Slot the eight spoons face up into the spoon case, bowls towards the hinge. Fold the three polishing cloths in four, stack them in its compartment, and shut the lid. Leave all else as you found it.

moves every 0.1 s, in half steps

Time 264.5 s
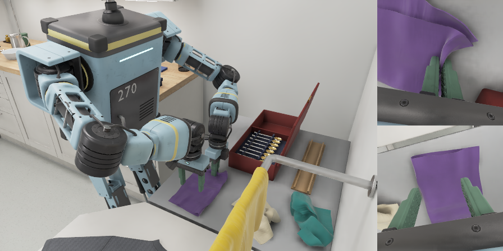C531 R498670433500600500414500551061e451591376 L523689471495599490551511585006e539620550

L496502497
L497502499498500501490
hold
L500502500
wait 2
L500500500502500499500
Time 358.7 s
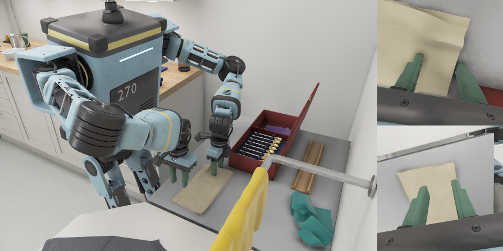C531 R488668434500600500414500551034e452578376 L525689476498600497551504586049e544609547

L500502500500500500497
L499502498
L498502496500500500491
L497502495
L497502495500500500490
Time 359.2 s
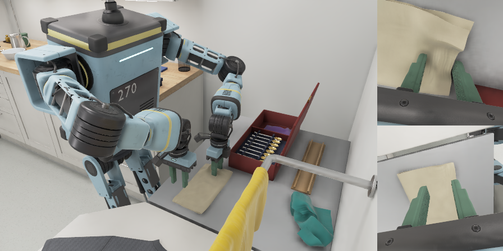C531 R488668434500600500414500551034e452578376 L525689475498600497551504586040e544609547

L495502494498500501490
R500500500 L496502496498500501494
L496502493
L496502493498500501493
L495502494
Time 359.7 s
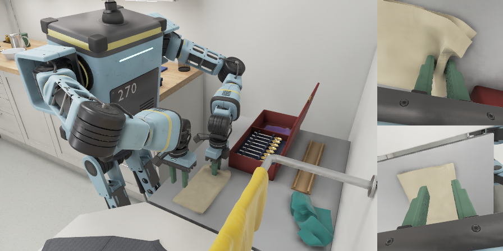C531 R488668434500600500414500551034e452578376 L524689473497600495551506586018e544610546

L495502494496500502491
L496502493495500503500
L497502495495500503497
L497502495496500504500
L496502496
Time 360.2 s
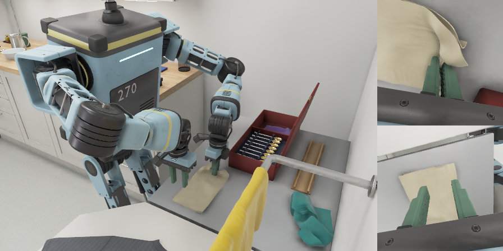C531 R488668434500600500414500551034e452578376 L523689471494599491551511585004e543610547

L496502497496500502500
L498502496
hold
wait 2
L498500501
L498496501502500499500e504490494
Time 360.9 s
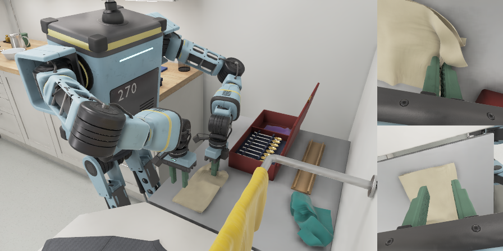C531 R488668434500600500414500551034e452578376 L522689471494599490551512585004e543611547

L501488502504500498500
L500482500505500497500
L501478502507500496500
L501474502507500496500
L501472502506500495500
